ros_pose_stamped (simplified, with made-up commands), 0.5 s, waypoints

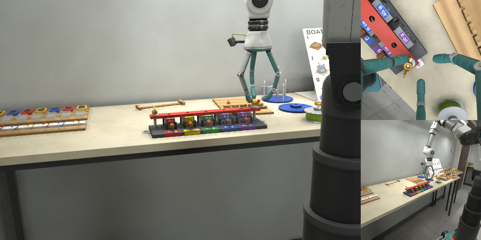R 259 -438 80, 0 0 -100, -55 -84 0, 48, tips 0 -30 199, 26 15 199, -26 15 200. Base. Camera 25 737 342, 37 -89 -27, -92 -38 -3
pose: {position: {x: 0.2589, y: -0.4381, z: 0.0800}, orientation: {x: -0.958, y: 0.287, z: 0.002, w: 0.002}}
gripper: {position: 0.0475}
thumb: {thumb_x: 0.0000, thumb_y: -0.0305, thumb_z: 0.1995}
index: {index_x: 0.0261, index_y: 0.0149, index_z: 0.1994}
middle: {middle_x: -0.0259, middle_y: 0.0152, middle_z: 0.1996}
base: {forward: 0.0000, left: 0.0000, turn_left: 0.000}

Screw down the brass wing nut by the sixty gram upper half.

pose: {position: {x: 0.2272, y: -0.4543, z: 0.0798}, orientation: {x: -0.958, y: 0.287, z: 0.002, w: 0.002}}
gripper: {position: 0.0466}
thumb: {thumb_x: 0.0000, thumb_y: -0.0286, thumb_z: 0.1991}
index: {index_x: 0.0259, index_y: 0.0149, index_z: 0.1994}
middle: {middle_x: -0.0260, middle_y: 0.0151, middle_z: 0.1995}
base: {forward: 0.0000, left: 0.0001, turn_left: 0.000}
